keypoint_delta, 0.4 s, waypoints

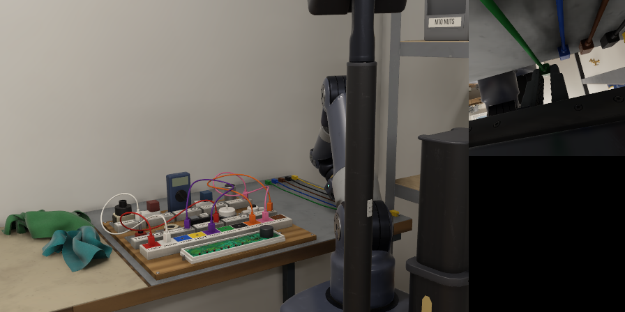R 354 513 1517, 40 58 -71, 87 0 49, 13. Base. Camera 547, -1 22 98, 100 3 0

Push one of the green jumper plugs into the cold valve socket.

R487395491497532530476529515
